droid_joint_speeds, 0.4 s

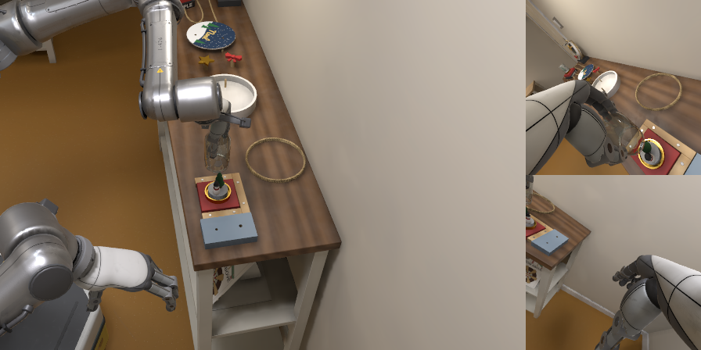R joints 63 77 -35 110 -97 78 -152, 571 -256 203, 0 0 -100, 94 34 0, 104, tips 9 -10 133, 25 112 135, 7 113 135, -11 113 131. L joints 107 45 -91 102 102 -113 164, 627 161 180, -1 0 -100, 2 -100 0, 50, tips 13 -17 134, 26 -83 135, 7 -83 135, -11 -46 60. Torso joints 620. Camera 793 -674 995, -5 68 -73, 98 16 8

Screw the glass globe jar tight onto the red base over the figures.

[0.00, 0.00, 0.00, 0.00, 0.00, 0.00, 0.00, 0.00, 0.000, 0.000, 0.000, 0.000, 0.000, 0.000, 0.000, 0.000, 0.000, 0.000, 0.000, 0.000, 0.17, -0.20, -0.39, -0.20, 0.25, 0.30, 0.14, 0.65, 0.000, 0.001, -0.002, 0.000, 0.000, 0.000, 0.000, 0.000, 0.000, 0.000, 0.000, 0.000, -0.001]
